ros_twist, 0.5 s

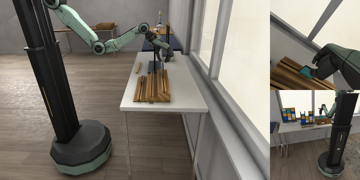R 779 115 1000, 3 1 -100, 100 7 3, 20, tips 20 36 148, 27 75 150, 5 76 150, -16 76 145. Base. Camera 876 -1089 1381, -23 86 -46, 97 23 -5

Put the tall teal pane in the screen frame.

twist: {linear: {x: 0.003, y: -0.001, z: -0.027}, angular: {x: 0.00, y: 0.00, z: 0.00}}
gripper: {position: 0.021}
thumb: {thumb_x: 0.000, thumb_y: 0.000, thumb_z: 0.000}
index: {index_x: 0.000, index_y: 0.000, index_z: 0.000}
middle: {middle_x: 0.000, middle_y: 0.000, middle_z: 0.000}
ring: {ring_x: 0.000, ring_y: 0.000, ring_z: 0.000}
cmd_vel: {linear: {x: 0.000, y: 0.000}, angular: {z: 0.000}}
